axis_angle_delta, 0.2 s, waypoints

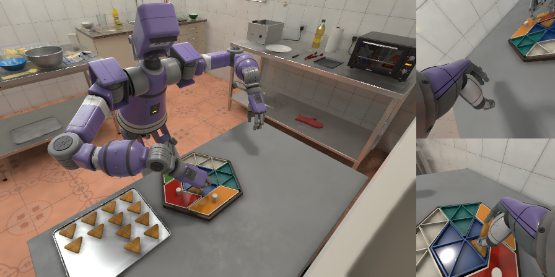R 520 -93 952, -20 37 -91, 89 45 -1, 28, tips 15 17 125, 15 74 125, 6 44 66, -10 42 59. L 439 299 1008, 0 0 -100, -94 35 0, 50, tips 15 -15 125, 24 -79 126, 7 -79 125, -10 -40 66. Base. Camera 948 -449 1602, -58 53 -62, 66 75 2

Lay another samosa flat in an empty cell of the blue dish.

right position: 0.2 3.2 -0.6; rotation: 0.43 0.11 0.89 4.5; gripper: 1.3; thumb: 0.0 0.6 -0.1; index: 0.0 -0.5 -0.1; middle: 0.0 -0.1 0.0; ring: 0.0 0.0 0.0
left position: 0.0 0.0 0.0; rotation: -0.93 -0.35 -0.12 0.1; gripper: 4.9; thumb: 0.0 0.0 0.0; index: 0.0 0.0 0.0; middle: 0.0 0.0 0.0; ring: 0.0 0.0 0.0
base: 0.0 0.0 0.0
